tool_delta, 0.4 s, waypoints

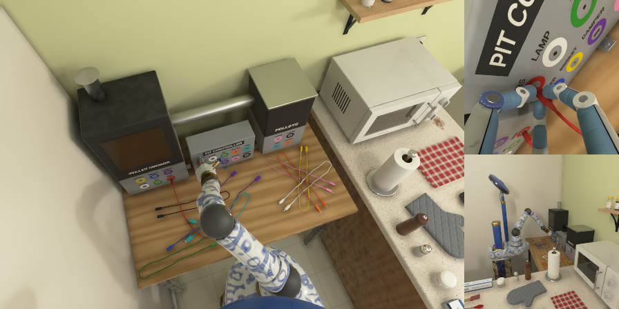R -155 1208 623, -24 68 69, 22 73 -64, 13, tips 0 -16 146, 12 3 146, -13 4 146. Base. Camera 1335, -1 87 49, 100 1 0

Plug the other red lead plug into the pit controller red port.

R497510486505500500505t500499500i501501500m499501500 B500500500
